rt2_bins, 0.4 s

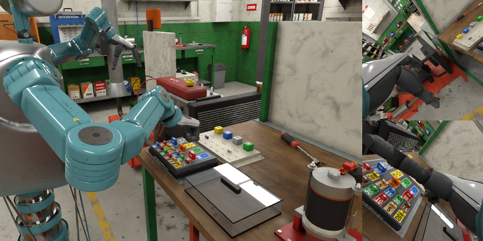R 466 -301 94, 12 2 -99, 99 11 12, 23, tips 122 2 32, 20 42 64, 5 39 66. L 442 187 288, 0 0 -100, -100 0 0, 96, tips 15 12 123, 21 -106 124, 4 -106 125. Base. Camera 72 -958 480, 45 82 -36, 87 -49 -2

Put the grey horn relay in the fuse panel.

0 129 127 128 126 131 109 193 128 128 128 128 128 128 128 128 128 128 128 128 128 128 128 0 128 128 128 128 128 128 128 128 128 128 128 128
